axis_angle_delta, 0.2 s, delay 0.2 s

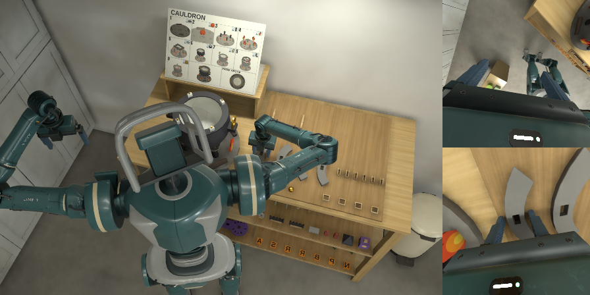R 416 -328 25, 0 0 -100, -38 -92 0, 50. L 299 364 403, 0 0 -100, 0 -100 0, 110. Base. Camera -483 -111 1469, 55 -3 -84, -10 -99 -4

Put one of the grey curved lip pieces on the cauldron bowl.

right position: 0.0 0.0 -0.1; rotation: -0.20 -0.86 0.48 0.1; gripper: 1.0
